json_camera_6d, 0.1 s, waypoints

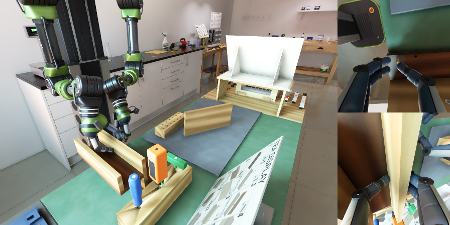R -209 127 671, 44 75 50, 57 -66 49, 12, tips 0 -15 145, 12 14 147, -12 14 147. L -208 113 812, -7 91 42, 63 36 -69, 13, tips 0 16 146, 12 -15 147, -12 -14 147. Base. Camera 534, -1 -89 -46
{"right": {"position": [-0.209, 0.127, 0.671], "rotation": [-0.694, -0.066, 0.717, 0.567, -0.663, 0.488], "gripper": 0.012, "thumb": [0.000, -0.015, 0.145], "index": [0.012, 0.014, 0.147], "middle": [-0.012, 0.014, 0.147]}, "left": {"position": [-0.208, 0.113, 0.812], "rotation": [0.775, -0.215, 0.594, 0.629, 0.361, -0.689], "gripper": 0.013, "thumb": [0.000, 0.016, 0.146], "index": [0.012, -0.015, 0.147], "middle": [-0.012, -0.014, 0.147]}, "base": [0.000, 0.000, 0.000]}

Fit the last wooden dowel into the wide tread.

{"right": {"position": [-0.208, 0.127, 0.671], "rotation": [-0.694, -0.066, 0.717, 0.567, -0.664, 0.488], "gripper": 0.000, "thumb": [0.000, -0.010, 0.144], "index": [0.012, 0.009, 0.145], "middle": [-0.012, 0.009, 0.145]}, "left": {"position": [-0.212, 0.110, 0.818], "rotation": [0.798, -0.280, 0.534, 0.598, 0.248, -0.762], "gripper": 0.014, "thumb": [0.000, 0.017, 0.146], "index": [0.012, -0.015, 0.147], "middle": [-0.012, -0.014, 0.147]}, "base": [0.000, 0.000, 0.000]}
